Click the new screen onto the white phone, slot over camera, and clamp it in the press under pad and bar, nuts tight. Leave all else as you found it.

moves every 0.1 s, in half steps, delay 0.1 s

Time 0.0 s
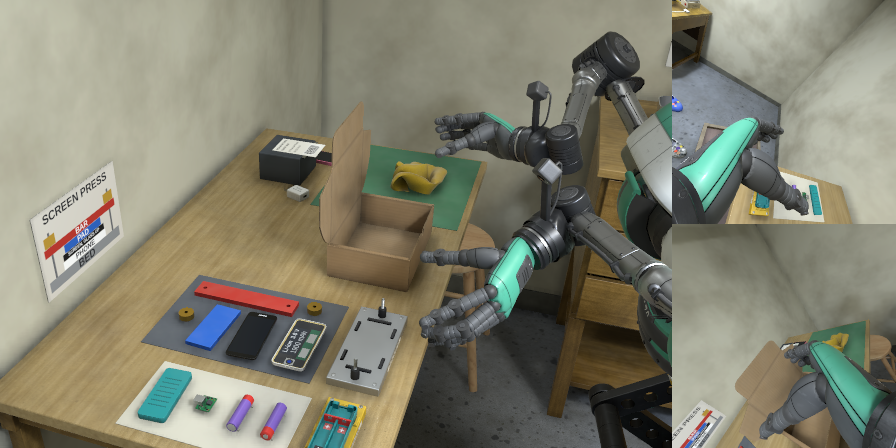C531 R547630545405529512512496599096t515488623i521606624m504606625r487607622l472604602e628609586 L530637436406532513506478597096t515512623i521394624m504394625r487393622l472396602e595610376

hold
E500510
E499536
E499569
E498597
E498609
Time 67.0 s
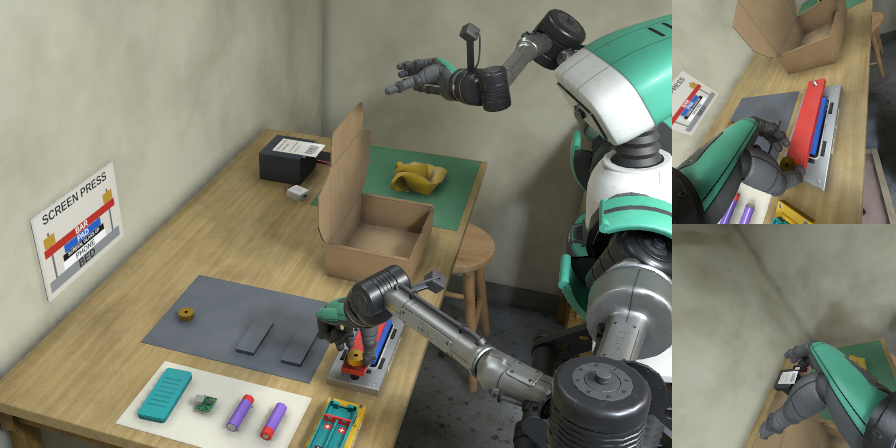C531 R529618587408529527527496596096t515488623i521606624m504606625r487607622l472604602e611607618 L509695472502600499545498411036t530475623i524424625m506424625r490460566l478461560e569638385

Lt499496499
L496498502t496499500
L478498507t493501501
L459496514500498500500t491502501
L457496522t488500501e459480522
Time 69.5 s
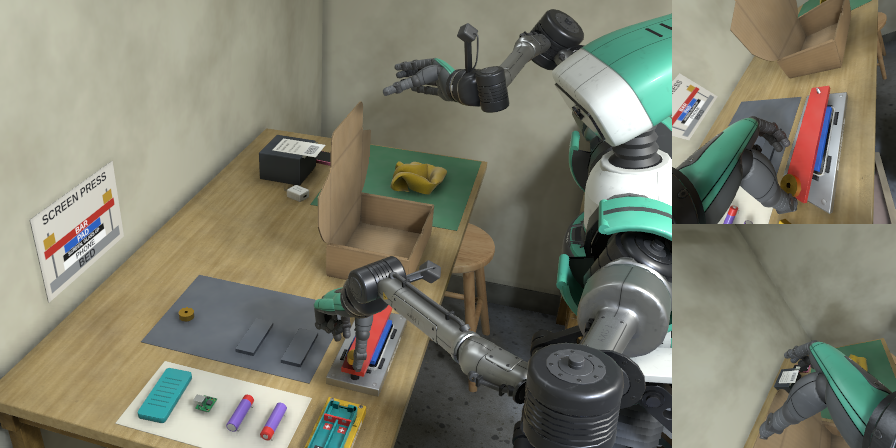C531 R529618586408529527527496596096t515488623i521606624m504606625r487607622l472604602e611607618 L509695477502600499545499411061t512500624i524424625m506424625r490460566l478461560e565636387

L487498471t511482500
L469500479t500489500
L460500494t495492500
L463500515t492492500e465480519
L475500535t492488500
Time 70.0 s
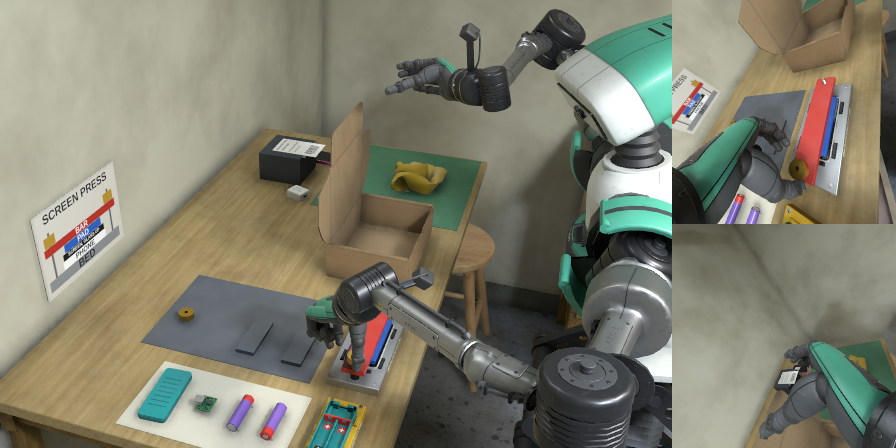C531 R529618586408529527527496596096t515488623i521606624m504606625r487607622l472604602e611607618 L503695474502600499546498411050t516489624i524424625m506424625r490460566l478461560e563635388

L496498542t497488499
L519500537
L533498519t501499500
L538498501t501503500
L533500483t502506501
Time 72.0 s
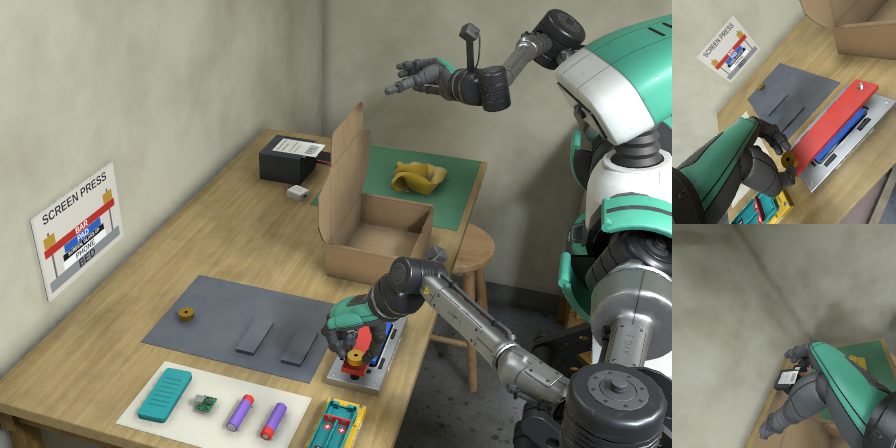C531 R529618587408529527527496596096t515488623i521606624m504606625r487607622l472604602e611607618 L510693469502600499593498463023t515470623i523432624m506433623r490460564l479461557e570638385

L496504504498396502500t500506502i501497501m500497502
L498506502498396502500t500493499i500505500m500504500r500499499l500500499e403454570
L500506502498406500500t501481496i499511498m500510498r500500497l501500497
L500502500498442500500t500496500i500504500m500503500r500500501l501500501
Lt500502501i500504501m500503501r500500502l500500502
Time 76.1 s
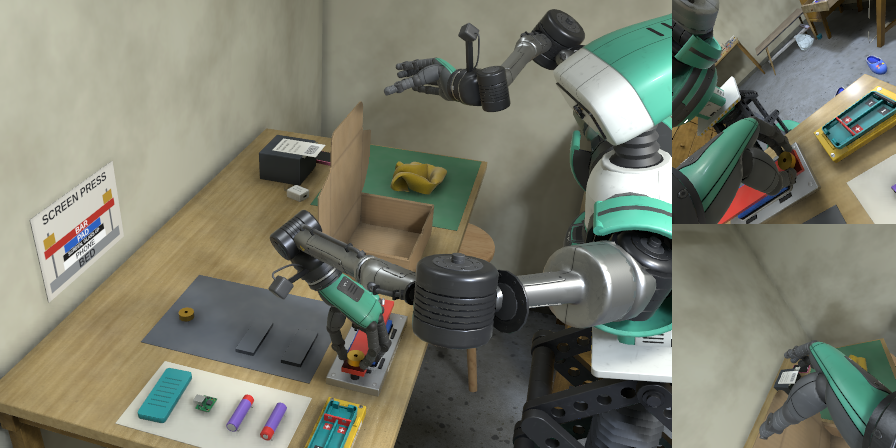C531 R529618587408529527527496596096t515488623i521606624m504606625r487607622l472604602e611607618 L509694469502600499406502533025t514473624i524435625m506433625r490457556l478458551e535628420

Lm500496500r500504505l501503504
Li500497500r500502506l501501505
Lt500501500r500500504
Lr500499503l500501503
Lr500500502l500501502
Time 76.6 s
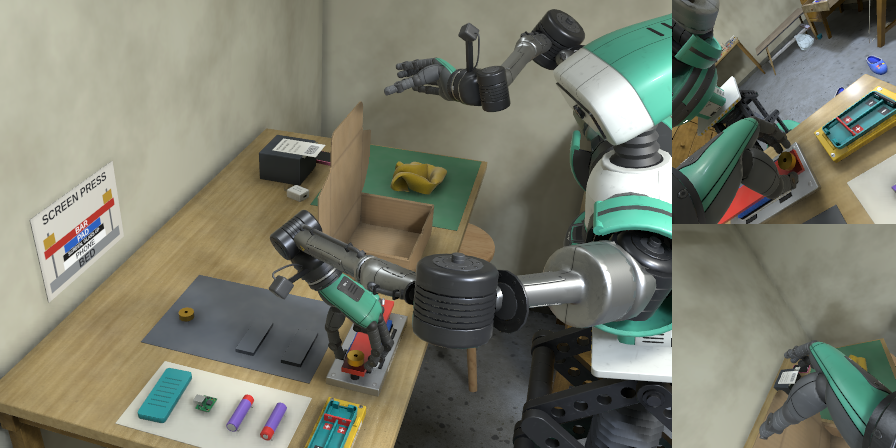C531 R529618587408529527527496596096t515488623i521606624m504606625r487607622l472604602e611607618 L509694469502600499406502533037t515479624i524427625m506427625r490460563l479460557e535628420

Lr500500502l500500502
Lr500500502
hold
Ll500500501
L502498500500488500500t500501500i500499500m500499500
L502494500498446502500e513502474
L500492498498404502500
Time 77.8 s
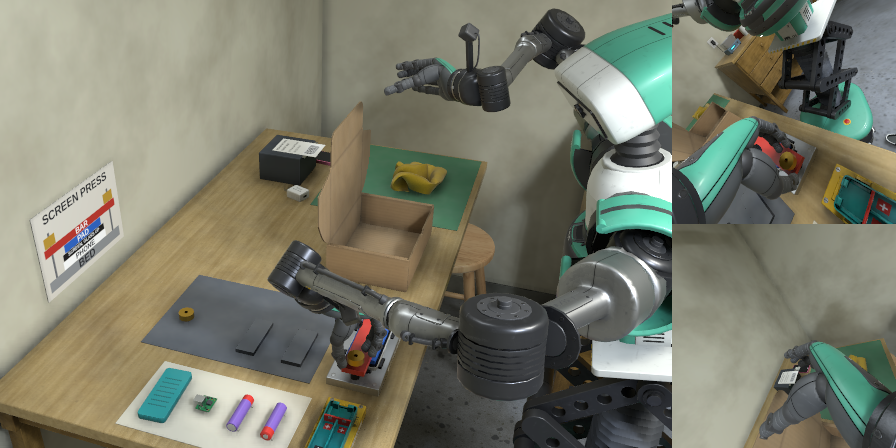C531 R529618587408529527527496596096t515488623i521606624m504606625r487607622l472604602e611606618 L510693469502600498438499422040t515481624i524426625m506426625r490459566l478461560e550631399

L502498500500382502500
L502498500500386502500
L502498502500390504500
L500498502500396504500
L500498502502402502500
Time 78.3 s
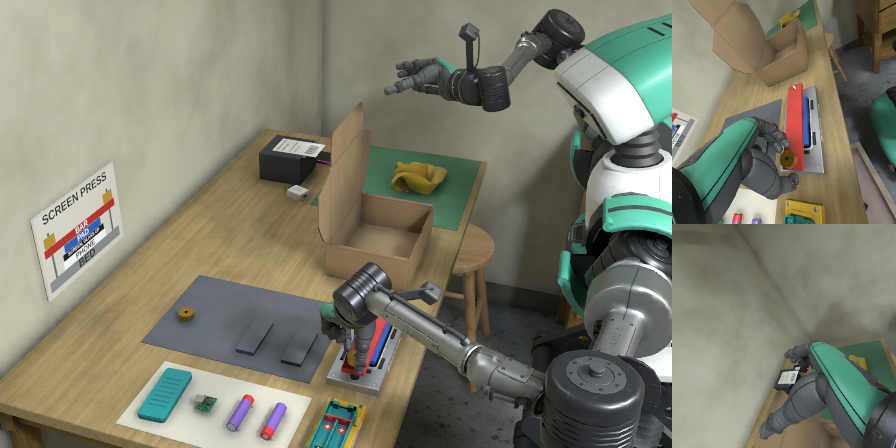C531 R529618587408529527527496596096t515488623i521606624m504606625r487607622l472604602e611607618 L510693469502600498527497404040t515481624i524426625m506425625r490459566l478461560e567637386

L500498502500406502500
L500500502500406502500
L500500502500406502500
L500500502498402502500
L498504504498398500500t500499500
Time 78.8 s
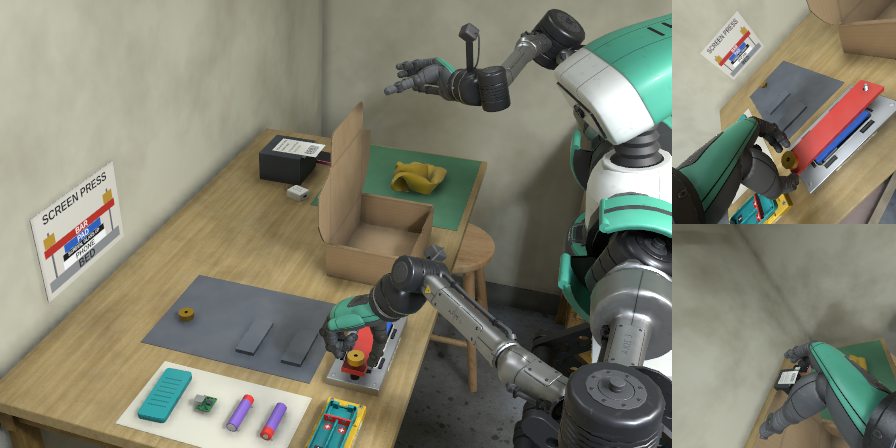C531 R529618587408529527527496596096t515488623i521606624m504606625r487607622l472604602e611607618 L510693469502600499595498468040t515481624i524426625m506425625r490459566l478461560e569638385

L498506504498394500500t500495500i500504500m500505500e406460558
L498506502498388500500i500505500
L498502500496412502500t500495500i500510500m500510500
L500502500496458502500t500496500i500504500m500505500
Lt500496500i500504500m500505500
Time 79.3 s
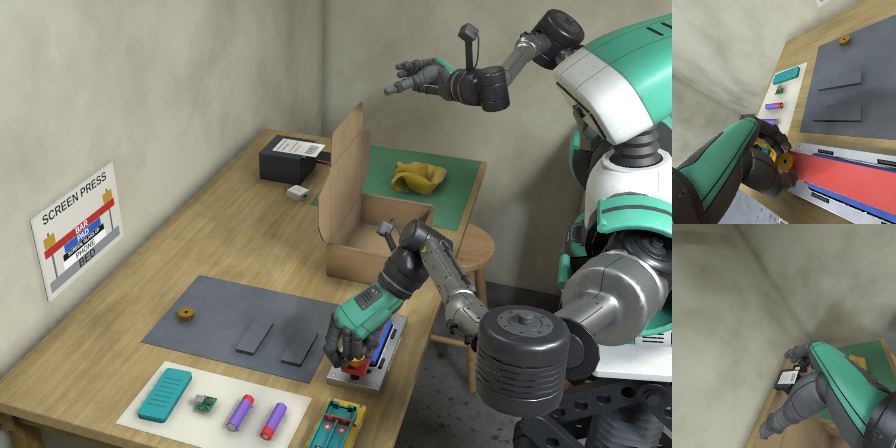C531 R528619587408529527527496596096t515488623i521606624m504606625r487607622l472604602e611607618 L509694470501600499590499544026t515475624i524434625m506434625r490459566l478461560e550631399

L502500498t500496500i500502500
Lt500496499
Lt501485495i499507498m500506497r500500498l501500498
Lt501485495m500507497r500500497
Ll501499497
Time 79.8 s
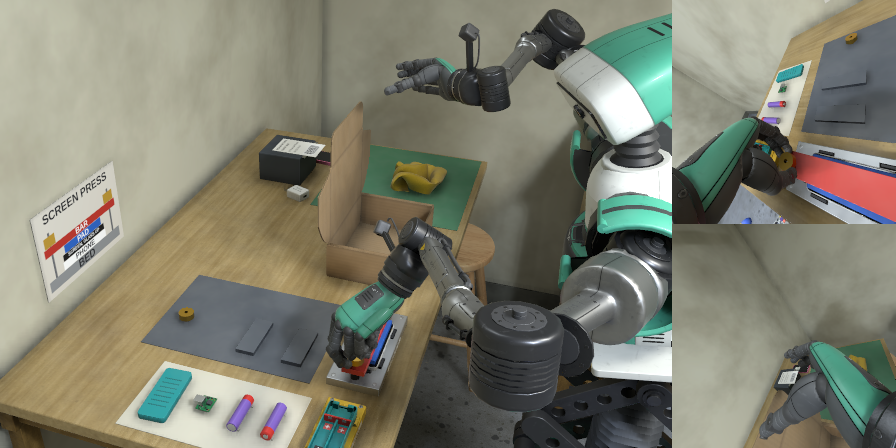C531 R529618587408529527527496596096t515488623i521606624m504606625r487607622l472604602e611607618 L510694470502600499590499544020t516472624i523438625m506436624r490459564l479461558e549631400

Lt501484495i499505498m500507497r500500497l501500497
Lt501480494i499507498m500509497r500500497
L500498498500516500500t502478492i499508497m500510496l500500498
L500498498500544498500r500500497l500500498
L500498498502574498500t501477492i499510497m499511495l500500498
L500498498502596500500t500479493i499509497m499511496r500499497l500499498
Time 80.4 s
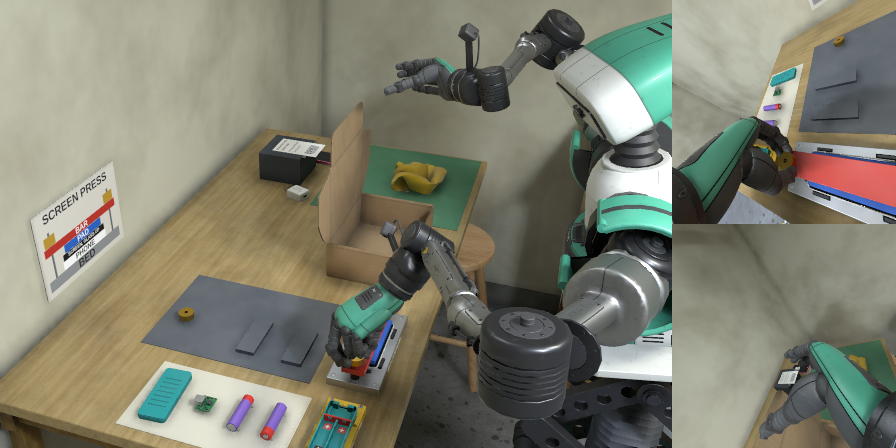C531 R529618587408529527527496596096t515488623i521606624m504606625r487607622l472604602e611607618 L510694470502600498595498530019t517471623i523438624m507437624r490460560l479460555e553632396

L500498498502604500500t499480494i499509498m499510497l500499498
L502498496502602500500t499482494i499507498m500509497r500499498
L500498496502600500500t498485496i499506499m500507498l500499498
L500500496502596500500t498489497i499505499m500506498r499499499
L500500496504594500500t497491498m500505498r499499499l500499499
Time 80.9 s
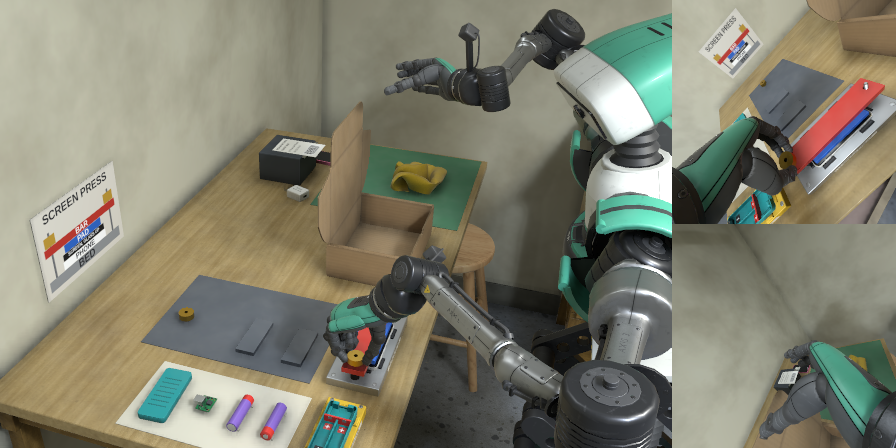C531 R529618587408529527527496596096t515488623i521606624m504606625r487607622l472604602e611607618 L510694470502600498577497437019t517471624i524437625m506436625r490459557l478459551e572639384

L500500496502594498500t497493498i499504499m500505498
L498500496502594498500t497494499i499504499m500504499r500499499
L498500498502598498500t497495499e445478524
L498500498502604498500m500506499
L498500496502610498500i499504499m500505498
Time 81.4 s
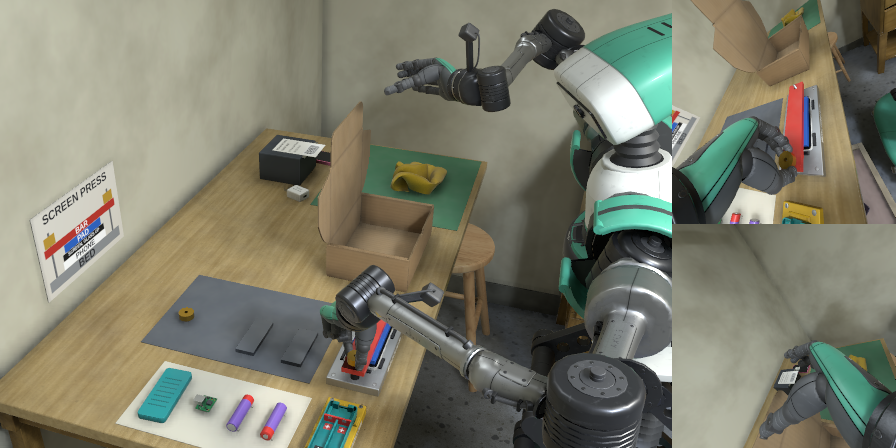C531 R529618587408529527527496596096t515488623i521606624m504606625r487607622l472604602e611607618 L510694470502600498510498401020t516471624i524437625m506435625r490457556l478458551e566637387

L498502498502614498500i499504499m500505498e417476563
L498502498502614498500t498496499i499503499
L498500498500612498500t499497499i500503499m500504499r500500501l500500501e425482577
L498500500500612498500t499496499m500505498
L498500500500614498500t499495498i500504499m500506498e445488576
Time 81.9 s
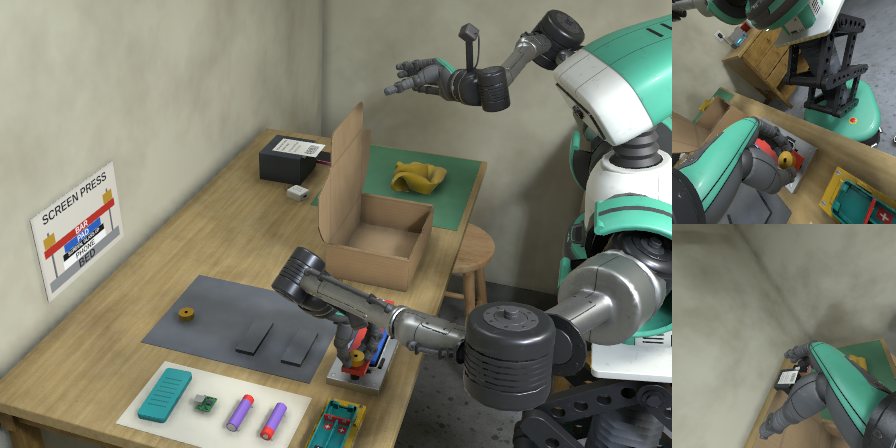C531 R529618587408529527527496596096t515488623i521606624m504606625r487607622l472604602e611607618 L510694469501600499420501439020t515471624i523437625m506435625r490457556l478458551e546631403

L500502500500614498500t500493498m500507498
L500502500500612498500t500491498i499505499r500500499l501500499e465488563
L498500500500588498500t500495499i500502499m500503499l501500500
L498500500500544500500t500499500i500499500m500499500r500500501l500500501
L500500500t500501500i500498500m500498500r500500501l500500501
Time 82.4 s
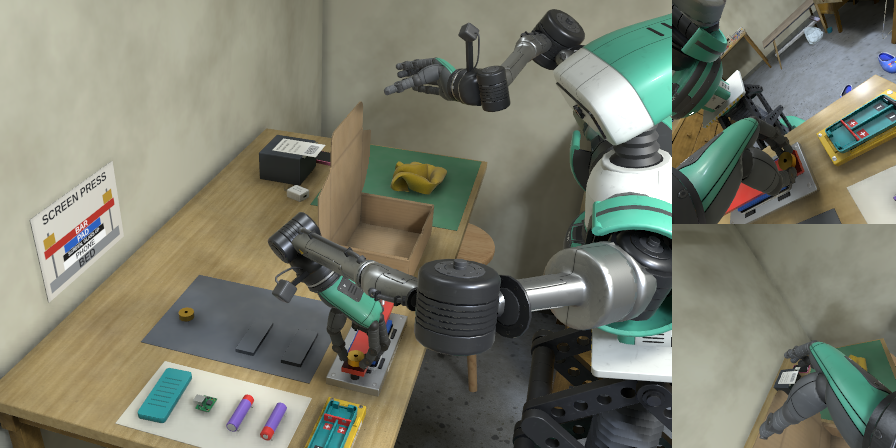C531 R529618587408529527527496596096t515488623i521606624m504606625r487607622l472604602e611607618 L510694469502600499405502531020t515471624i524438625m507436625r490457556l478458551e536629419

Lt500502500i500498500m500498500
Lt500502500i500497500m500497500
Lt500503500i500497500m500497500
Lt500506500i500492500m500494500r500500502l500501502
Lm500495500l501503503
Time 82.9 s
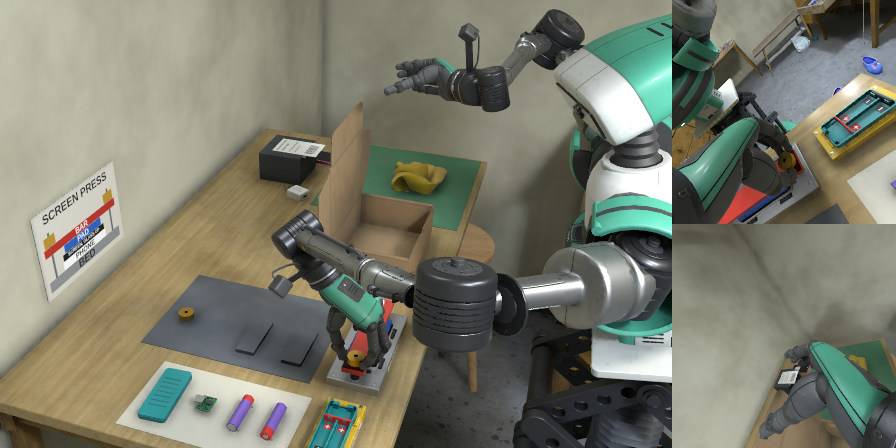C531 R529618587408529527527496596096t515488623i521606624m504606625r487607622l472604602e611607618 L510694469502600499407502536027t515475624i524433625m507431625r490457557l478458552e535629420

Lr500503504l501502504
Lr500502504l500500502
Lr500501503l500500502
Lr500500502l500500502
Lr500500502
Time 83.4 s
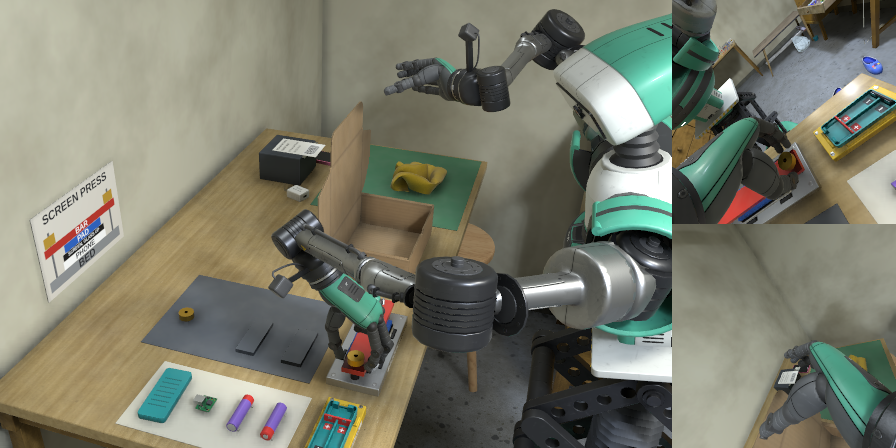C531 R529618587408529527527496596096t515488623i521606624m504606625r487607622l472604602e611607618 L510694469502600499407502536037t515479624i524427625m507427625r490460563l478460556e535629420

Lr500500502l500500502
Lr500500502
L500496500498474500500t500501500i500498500m500499500r500500502l501500502
L502492500498428500500e515500471
L502492498500394502500m500499500e530502445
L500494498500382502500t500501500e543508430
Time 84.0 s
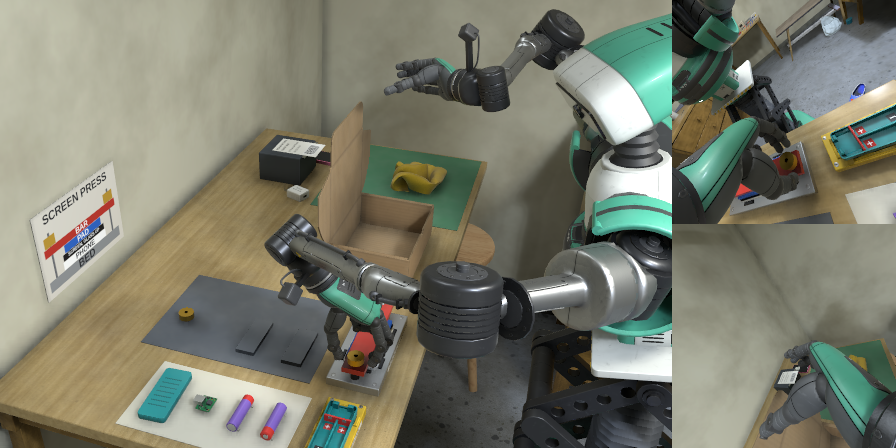C531 R529619587408529527527496596096t515488623i521606624m504606625r487607622l472604602e611607618 L510693469501600499400501492039t515480624i524425625m507426625r490460566l479461560e539629414

L502498498500380500500
L502498498500380500500
L502498498500380502500e577514419
L502498500500380502500
L502498500500382502500
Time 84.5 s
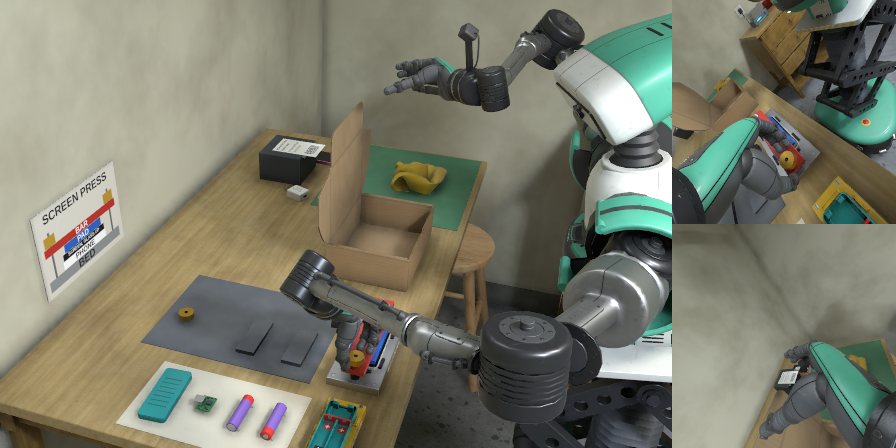C531 R529618587408529527527496596096t515488623i521606624m504606625r487607622l472604602e611607618 L510693469502600498452499412040t515481624i524425625m507426625r490460566l479461560e552632397

L502500500500388502500
L500498502500394502500
L500498502500400502500
L500498502500406502500
L500498502500408502500
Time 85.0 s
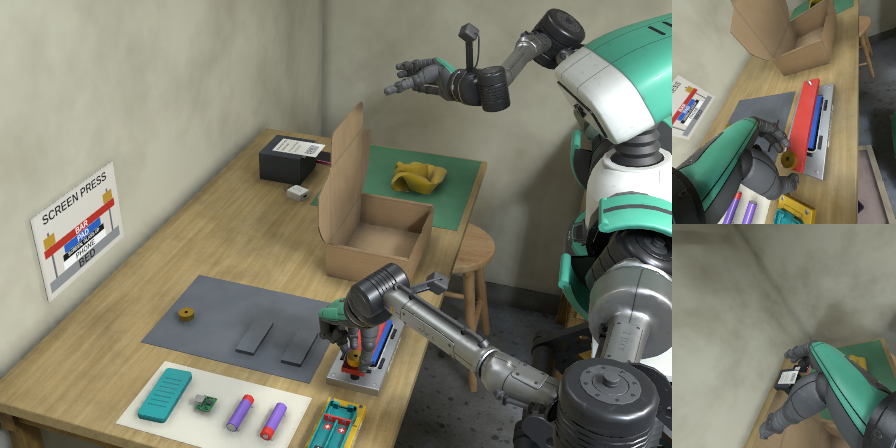C531 R529618587408529527527496596096t515488623i521606624m504606625r487607622l472604602e611606618 L510693469502600498555497416040t515481624i524425625m507426625r490460566l479461560e572639384

L502500502500408502500
L500500502500408502500
L498502502500404502500
L498506502498398500500t500499500i500501500m500502500e424470539
L498506502498390500500t500495500i500504500m500505500
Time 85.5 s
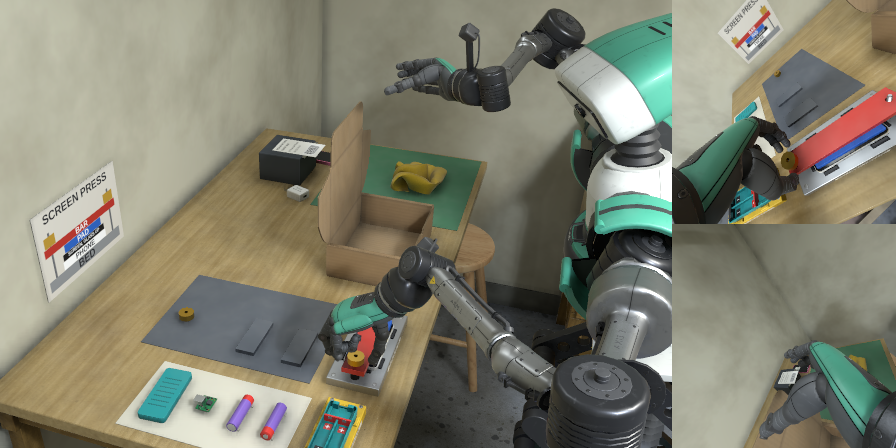C531 R529618587408529527527496596096t515488623i521606624m504606625r487607622l472604602e611606618 L510694470503600500599497489040t515481624i524425625m507426625r490460566l479461560e564636388

L498504502496386502500t500494500i500506500m500505500e393452582
L500504502496420502500t500491500i500510500m500505500
L498500498496466500500t500497500i500504500m500505500
Lt500497500i500504500m500505500
Li499500500m500501499
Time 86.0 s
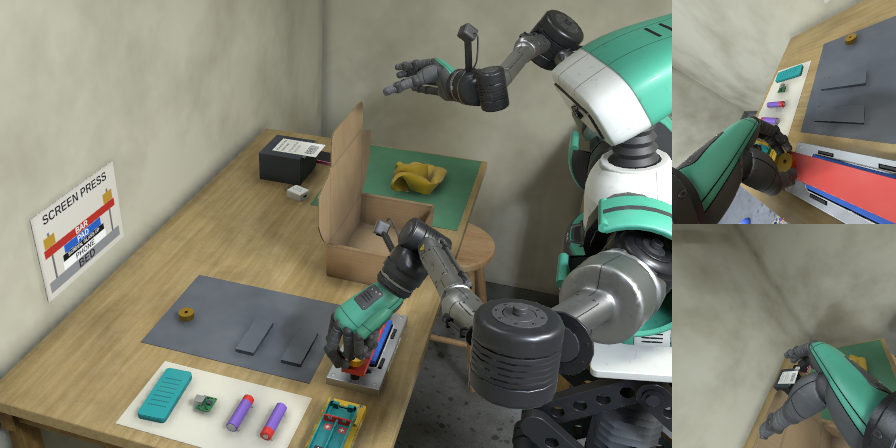C531 R528619587408530527527496596096t515488623i521606624m504606625r487607622l472604602e611607618 L509694470502600499590499544025t515474624i524434625m507433625r490460566l479461560e550630399

Lt501487497i499506499m499505498r500500498l500500498
Lt502476492i498511497m499510496r500500497
Lt502478493i499509497m499509497l501500497
Lt502478492i499508497m500508496r500500497
Lt502475491i499510497m500511496r500500497l501500497
L498498500500502500500
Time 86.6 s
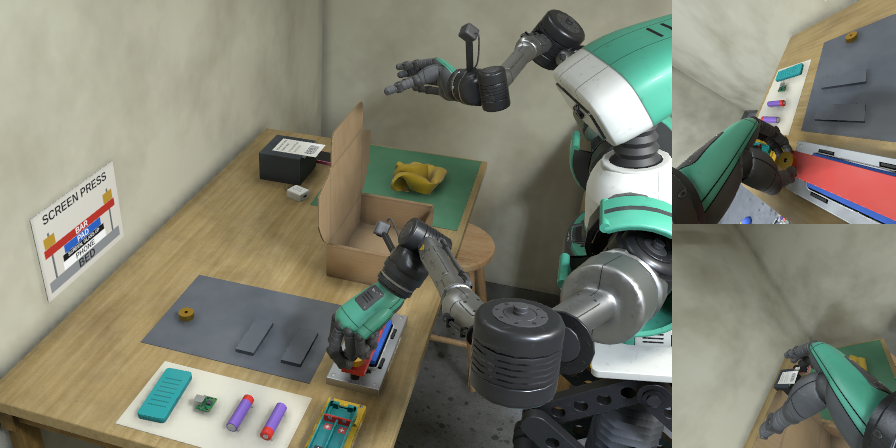C531 R529618587408529527527496596096t515488623i521606624m504606625r487607622l472604602e611607618 L510694470502600499590499544019t516471624i523437624m506436624r490460563l479461557e549630400

L498498500500522500500t501477492r500500497l500500498
L498498500500550500500t501480493i498508497m500509496r500500497l500500498
L500500498502580500500t501483494i499506498m500507497l500500498
L500500498502600500500t500485496i499505499m500506498r500499497l500499498
L500498498502606500500t500486496i499504499m500505498l500499498
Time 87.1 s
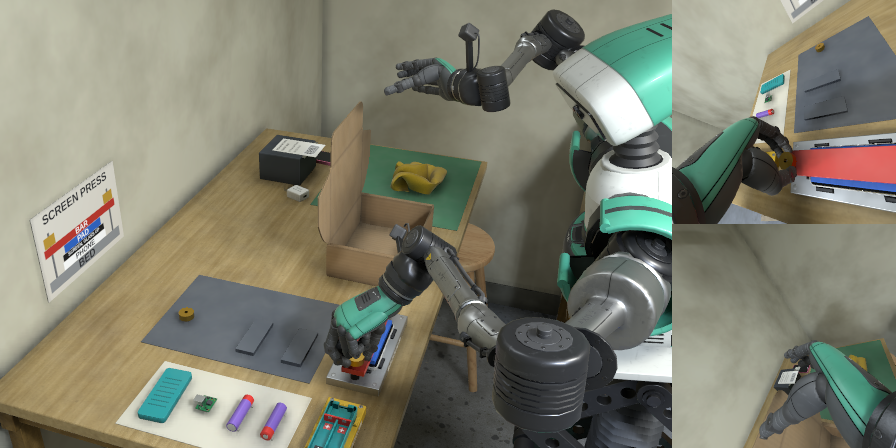C531 R529618587408529527527496596096t515488623i521606624m504606625r487607622l472604602e611607618 L510694470503600499600498502019t516471624i523438624m506437624r491460559l479460553e562636389

L500498498502604500500t499487496
L500500498502598500500t499488497i499505499r499499499l500499499
L500500496502594500500t499489497m500505498
L500498496502592498500t499487496m500506498r499498499
L500500498502592498500i499507498
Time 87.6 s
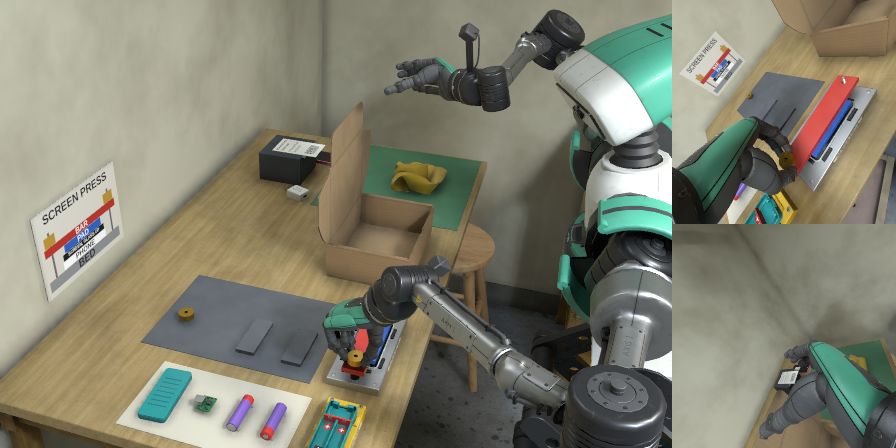C531 R529618587408529527527496596096t515488623i521606624m504606625r487607622l472604602e611607618 L510694470502600498563497422020t517470624i524436625m506435625r490459556l478459551e572639384

L500500498504594498500t498488497l500499500
L500500498502600498500e443472528
L500500498502608498500
L498500498502614498500
L500500498502614498500e415478567
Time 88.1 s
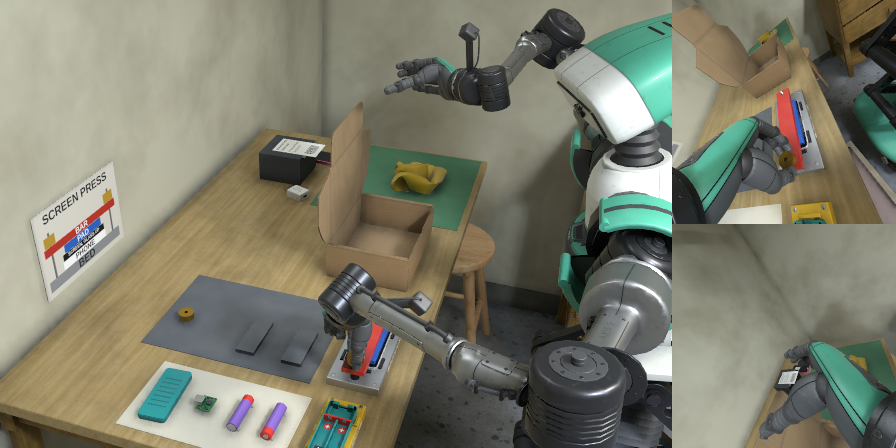C531 R529618587408529527527496596096t515488623i521606624m504606625r487607622l472604602e611606618 L510694469501600498476499403020t515470624i524436625m507435625r490457556l478458551e557634393

L500500500502614498500t500490497i499506498
L500500500500614498500t500491497e427482579
L500500500500614498500i499505499
L500500500500614498500e447484578
L500502500500612498500t501488497i499506498
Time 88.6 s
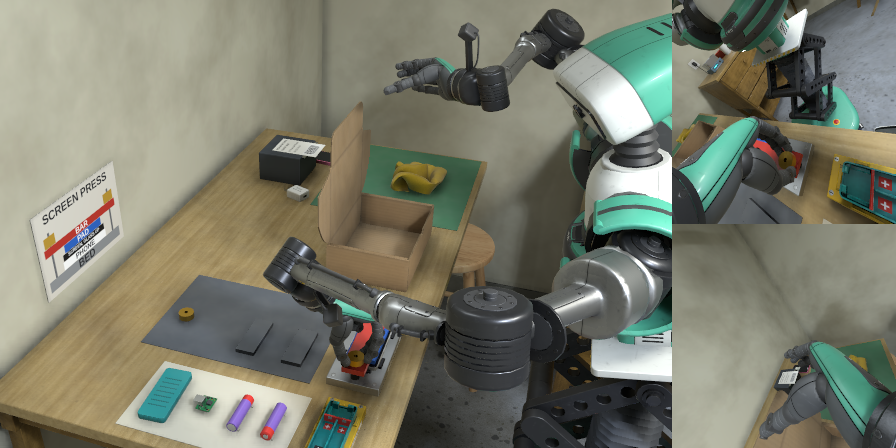C531 R529618587408529527527496596096t515488623i521606624m504606625r487607622l472604602e611606618 L510694469501600499404501473020t515471624i523437625m507435625r490457556l478458551e539629412

L498500500500612500500
L500500500500584500500t500494499i500502499m500503499e483494535
L500500500500538500500t500501500i500500501m500499500
Li500499500
Lt499502500i500498500m500498500
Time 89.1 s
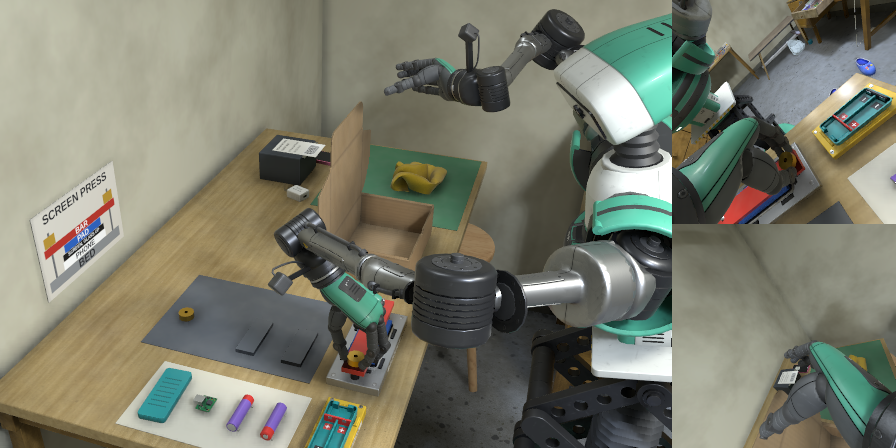C531 R529618587408529527527496596096t515488623i521606624m504606625r487607622l472604602e611607618 L510694469501600499409502541022t515472624i523436625m507435625r490457556l478458551e535628421

Lt500502500i500498500m500498500
Lt500503500i500496500m500497500
Lt500506500i500492500m500494500r500501502l500500502
Lr500502506l501502505
Lm500496500r500501504l501503505
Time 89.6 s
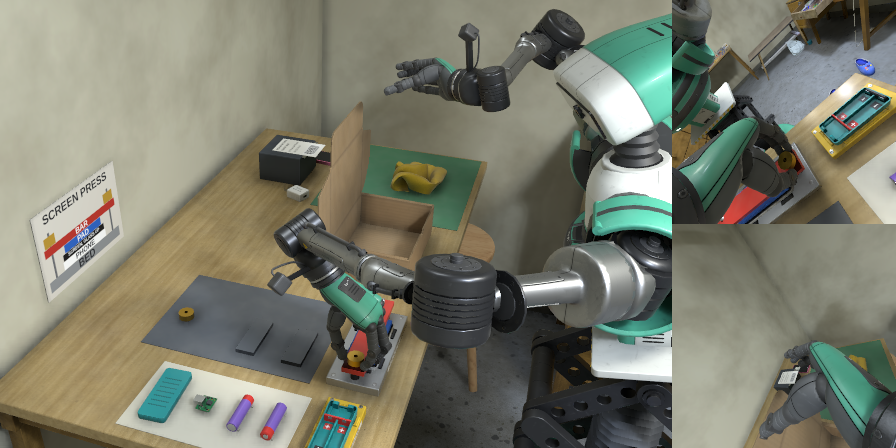C531 R529618587408529527527496596096t515488623i521606624m504606625r487607622l472604602e611607618 L509694469501600499409502541032t515477624i523430625m507430625r490458557l478458552e535628421

Lr500501503l501502505
Lr500502503l500500503
Lr500502504l500500502
Ll500500502
Lr500500502
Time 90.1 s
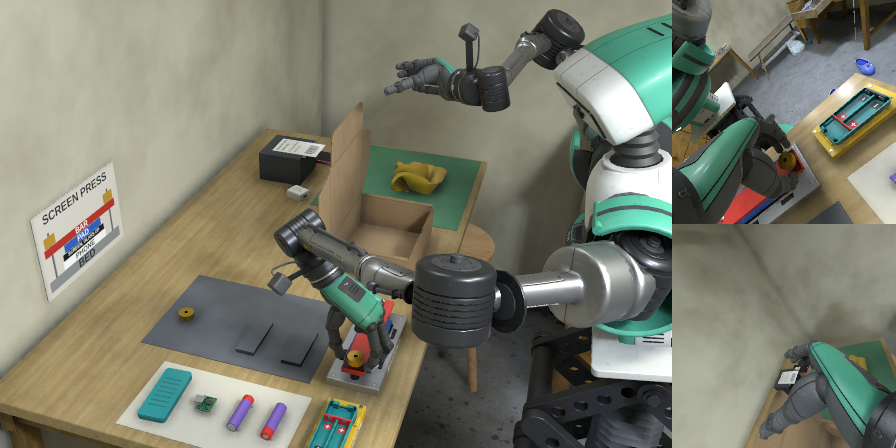C531 R529618587408529527527496596096t515488623i521606624m504606625r487607622l472604602e611607618 L510694469501600499409502541037t515479624i523427625m507427625r490461563l478460558e535628421

Lt500501500i500499500m500499500r500499501
L500496500500470500500r500499501
L502492498498424500500r500499501e515504469
L502492498498392500500t500501500e530504445
L500494498500380502500e543506430
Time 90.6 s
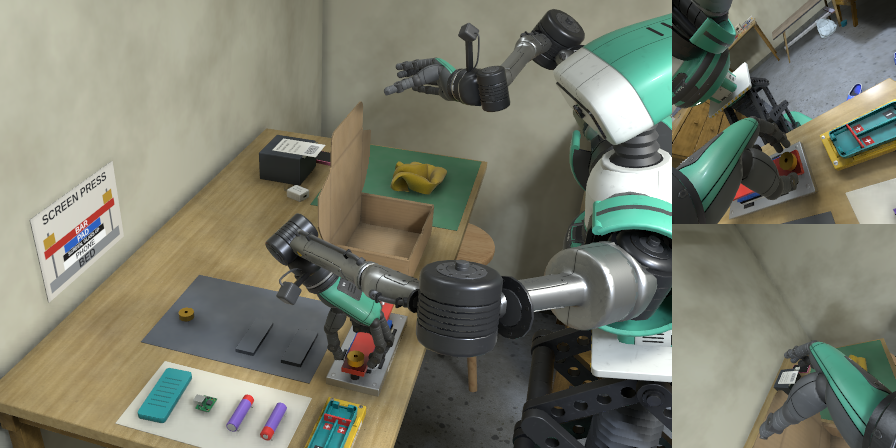C531 R529618587408529527527496596096t515488623i521606624m504606625r487607622l472604602e611607618 L510693469502600498400501495039t515480624i523426625m507426625r490460566l478460559e538629415

L500498498500378502500
L502496498500378502500e567514415
L502498498500378502500
L502498500500378502500e585518421
L500496500500382502500
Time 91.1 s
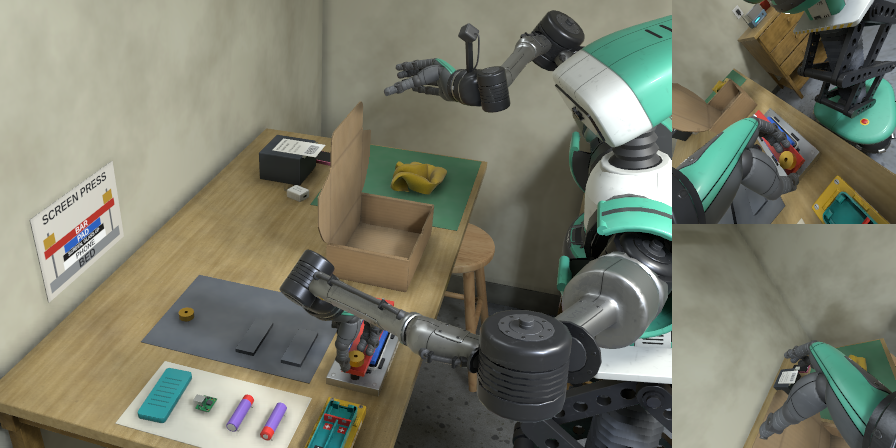C531 R529618587408529527527496596096t515488623i521606624m504606625r487607622l472604602e611607618 L510694469502600497462498408040t515480624i523426625m507426625r490460566l478460559e556633394

L502498500502386502500
L502500502502392502500
L500498504500400502500
L500498502500406502500
L500498502500408502500
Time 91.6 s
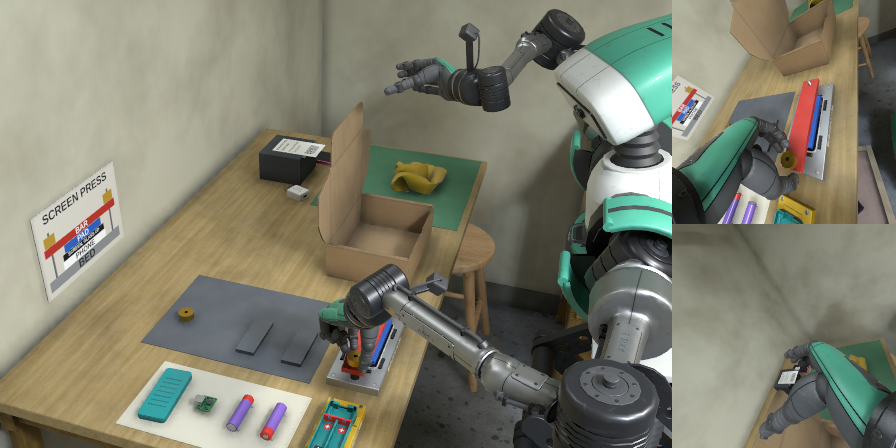C531 R529618587408529527527496596096t515488623i521606624m504606625r487607622l472604602e611607618 L510693469502600498554497416040t515480624i523426625m507426625r490460566l478460559e572639384

L500498502500408502500
L500500502498406502500
L500502502498400502500
L498504502498394502500t500498500i500502500m500502500
L498506502498388502500t500495500i500504500m500505500e401460562
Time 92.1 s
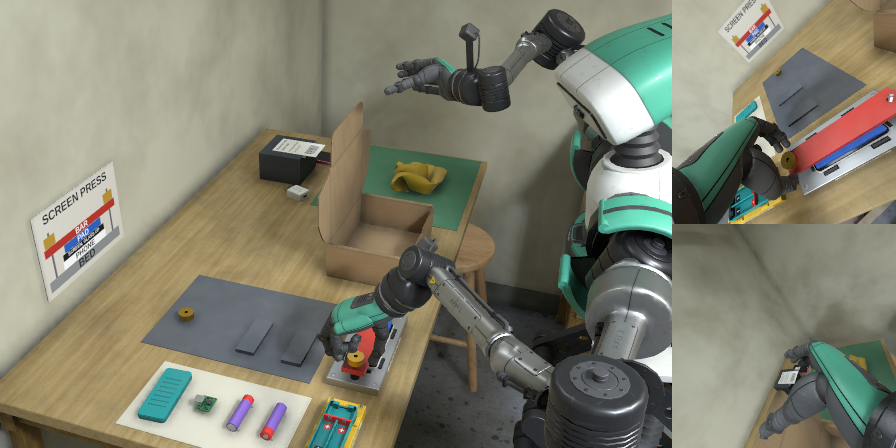C531 R529618587408529527527496596096t515488623i521606624m504606625r487607622l472604602e611607618 L510694470502600499598498481040t515480624i523426625m507426625r490460566l478460559e568638386

L498506502498388500500t500493500i500506500m500507500
L498502502498424500500t500496500m500505500
L502500502496470500500t500497500i500504500m500505500
L502500498t500497500i500504500m500504500
Li500504500
